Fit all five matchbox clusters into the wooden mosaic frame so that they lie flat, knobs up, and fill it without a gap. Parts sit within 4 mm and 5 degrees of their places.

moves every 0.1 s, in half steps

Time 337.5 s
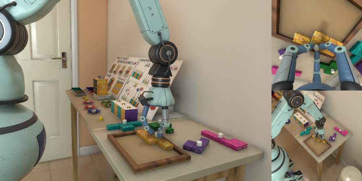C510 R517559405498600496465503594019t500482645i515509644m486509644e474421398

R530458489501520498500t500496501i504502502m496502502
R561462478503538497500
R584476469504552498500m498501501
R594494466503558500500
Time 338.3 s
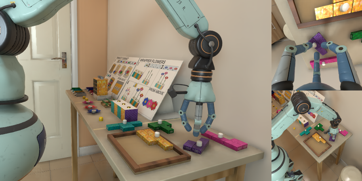C510 R547553395499600500528500596029t500477646i520511646m481511647e484430391

R518522494500512497500
R504512498
hold
R500502500
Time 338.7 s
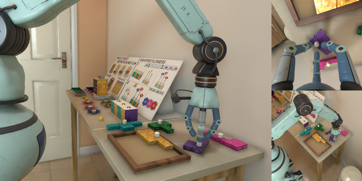C510 R549556394500600500534500594029t500477646i520511646m481511647e486433390

hold
hold
hold
R498510499
R498518499
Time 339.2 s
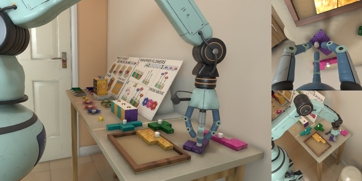C510 R549557394500600500533500594029t500477646i520511646m481511647e486434390

R498522499
R498520499
R500516500
R500510500
